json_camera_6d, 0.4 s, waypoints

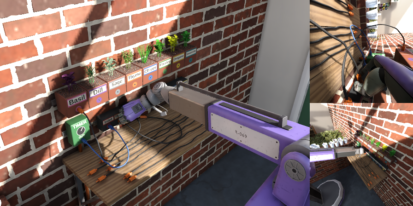R -143 82 1367, -56 36 75, -62 41 -66, 3, tips 17 31 121, 16 66 123, 7 33 76, -8 29 69, -18 31 60. Base. Camera 878, 0 -85 -53
{"arm": {"position": [-0.143, 0.082, 1.367], "rotation": [0.550, 0.835, 0.006, -0.622, 0.414, -0.664], "gripper": 0.003, "thumb": [0.017, 0.031, 0.121], "index": [0.016, 0.066, 0.123], "middle": [0.007, 0.033, 0.076], "ring": [-0.008, 0.029, 0.069], "little": [-0.018, 0.031, 0.060]}, "base": [0.000, 0.000, 0.000]}

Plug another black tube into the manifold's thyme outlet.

{"arm": {"position": [-0.139, 0.085, 1.364], "rotation": [0.546, 0.837, -0.039, -0.655, 0.397, -0.642], "gripper": 0.006, "thumb": [0.015, 0.030, 0.122], "index": [0.015, 0.066, 0.123], "middle": [0.006, 0.037, 0.086], "ring": [-0.008, 0.032, 0.075], "little": [-0.018, 0.032, 0.067]}, "base": [0.000, 0.000, 0.000]}
